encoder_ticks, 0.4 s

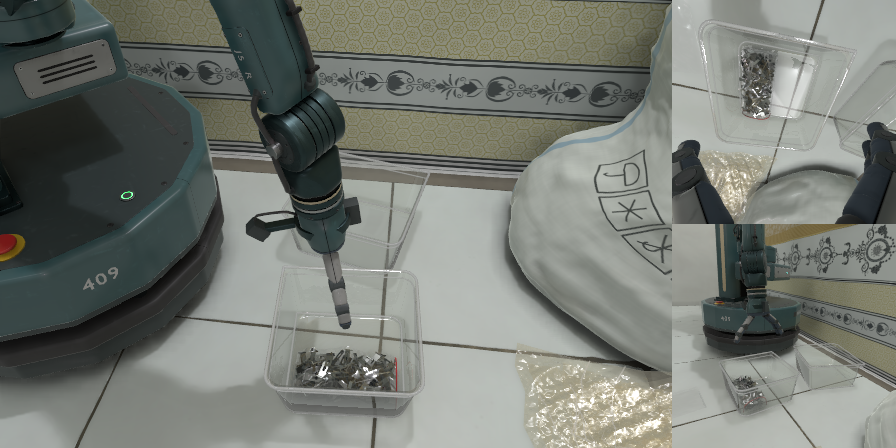R joints 93 -33 62 100 20 13 -140, 245 -437 191, 12 -6 -99, 48 88 1, 106, tips 0 -85 107, 10 81 111, -10 81 111. Torso joints 122. Camera -22 -794 710, 43 57 -70, 79 -61 -1
3102,1674,2752,3181,2273,2194,450,106,0,-85,107,10,81,111,-10,81,111,122

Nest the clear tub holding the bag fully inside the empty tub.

3200,1567,2910,3030,2469,2129,386,106,0,-83,110,10,82,111,-10,82,111,122
